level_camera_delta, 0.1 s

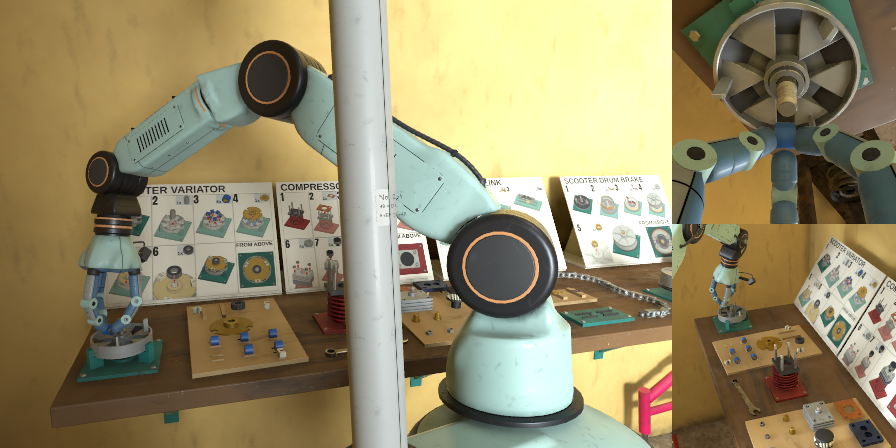R -383 328 749, -5 97 -23, 73 -12 -67, 9, tips 0 -14 147, 13 8 147, -7 4 143. Base. Camera 411, 0 20 98, 100 -1 0

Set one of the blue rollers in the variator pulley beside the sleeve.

R500505500500500500492t500506498i495493497m500499500
